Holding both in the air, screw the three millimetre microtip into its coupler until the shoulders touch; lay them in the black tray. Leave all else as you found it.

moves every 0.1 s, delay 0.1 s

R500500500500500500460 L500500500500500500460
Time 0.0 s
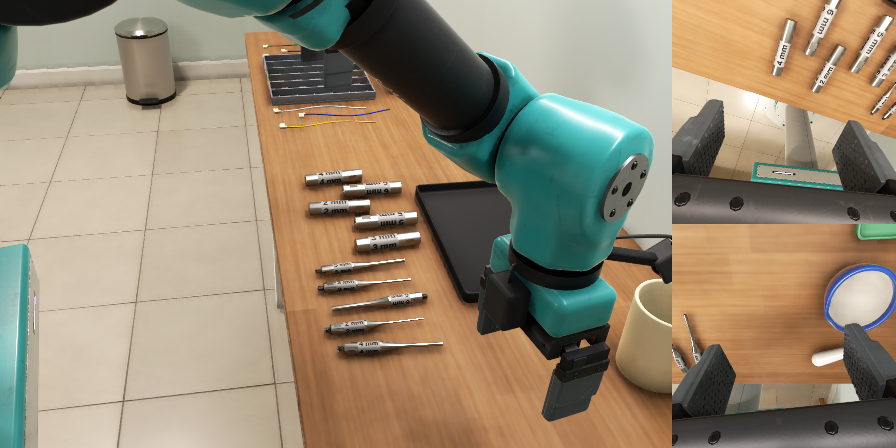C534 R542607351499600500534500406094 L496588475500600500534500406094

R498501505500500500460 L499500499499500498460
R496502512500501500460 L497501498496500494460
R492503525500502500463 L495501497494500490460
R487505538500502500500 L494502495492500486462
R484506546500502500500 L493501495490500484500
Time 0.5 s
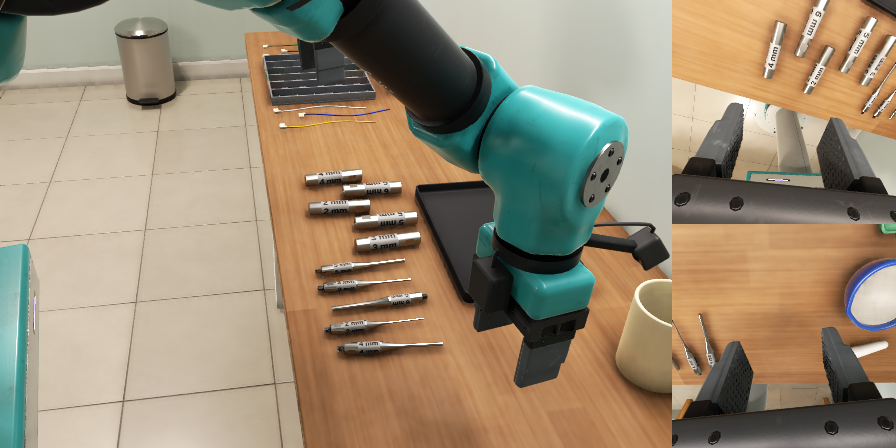C534 R539608359499600499532500405056 L495589474511599493533490406060

R483506549500503500500 L493501495490500484500
R482506551500503500500 L493501495490500484500
R483507550501503500500 L492501494490500484500
R483507551501503500500 L492501495490500484500
R483507550500503500500 L492500494490500485500
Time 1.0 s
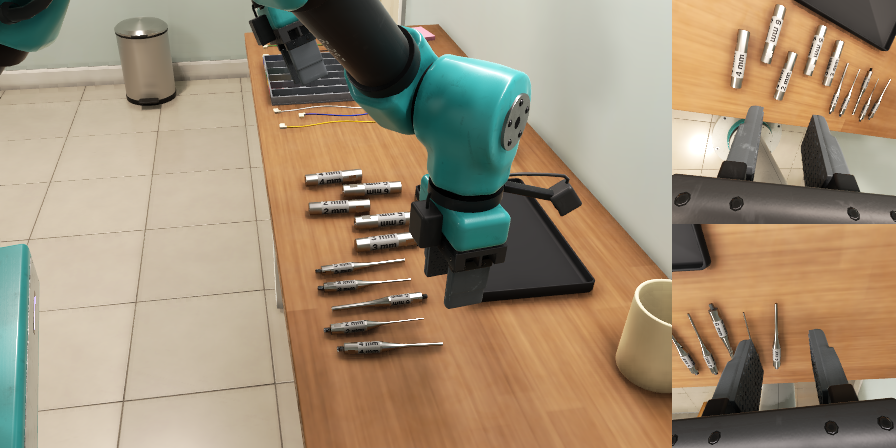C534 R529612386500600500527500404042 L491589471541588476526464410036

R483506550500503500500 L492500495490500485500
R484507546501503500500 L493500495491500486500
R485509543501502500500 L493501496491501486500
R485510543501502500500 L493500496491501486500
R485511543500503500500 L493499496491500486500
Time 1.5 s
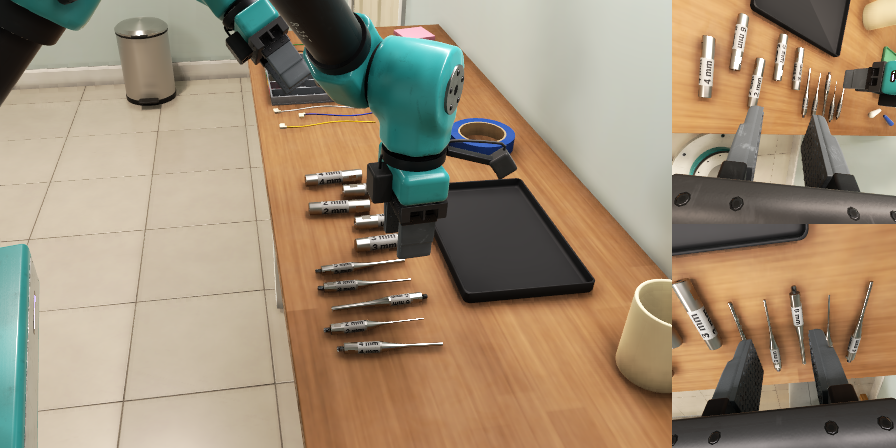C534 R520616411500600500522500402042 L487590469563569464513444418036

R485514544500503500500 L492499495490501485500
R486516543501502500500 L492499495489501484500
R489514532501502500500 L492499495489501484500
R493509520 L492498495489501484500
R497504510 L491498495489501483500
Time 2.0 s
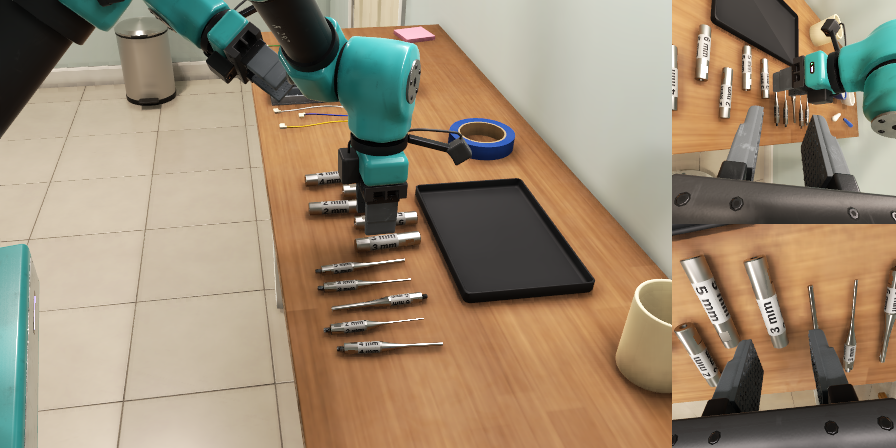C534 R513623432500600500517500401042 L482589466578542454496430429036

L490499496490500483500
R500500500 L490499496490500483500
L491498496490501484500
L492499497491501486500
L493499497493500490500
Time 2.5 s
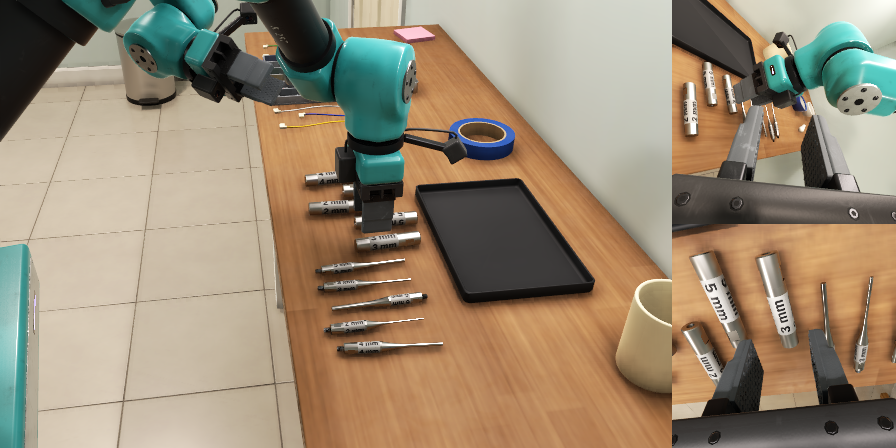C534 R512624433500600500517500401042 L478588464586509450474424441036

L496499498496500494500
hold
hold
hold
R507503501500499500485
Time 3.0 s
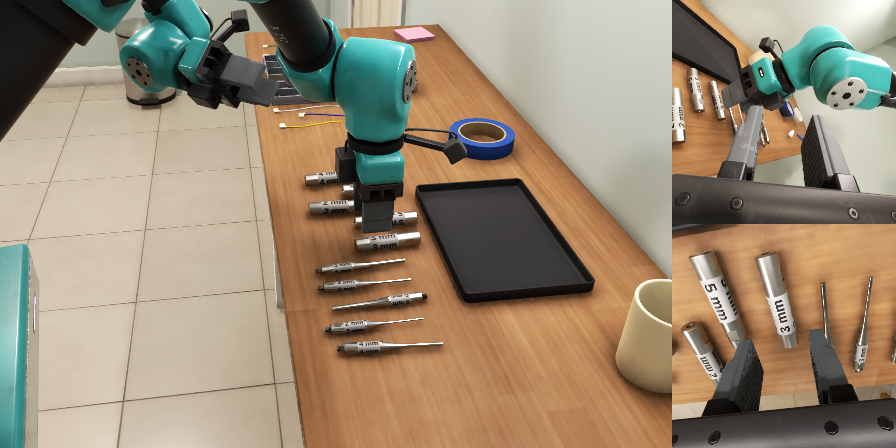C534 R512624433500600500517500401042 L476588463587500450468423445036

R514507503500498500500
R522512504500497500500
R525516504500497500500
R518520503500498500500
R508521502
